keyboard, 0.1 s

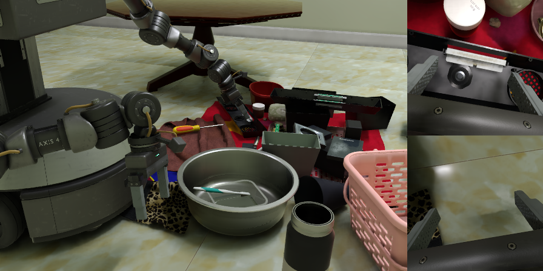R -110 495 703, 11 97 -24, -30 -20 -93, 110. L 163 610 1527, 49 87 10, 21 0 -98, 103. Camera 656, 0 43 90, 100 0 0

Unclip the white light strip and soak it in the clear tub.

L> d1 f6
